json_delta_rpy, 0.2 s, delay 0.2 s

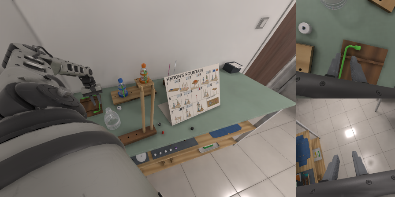R 337 -447 403, 47 -33 -82, -57 -82 0, 31. L 208 650 66, -8 -19 -98, -93 38 0, 24. Base. Head 45 43. Camera 98 58 574, 51 51 -69, 71 -71 0

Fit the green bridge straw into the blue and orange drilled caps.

{"left": {"position": {"x": -1.4, "y": -3.0, "z": -16.2}, "rotation": {"roll": -0.3, "pitch": -0.1, "yaw": -0.3}}}
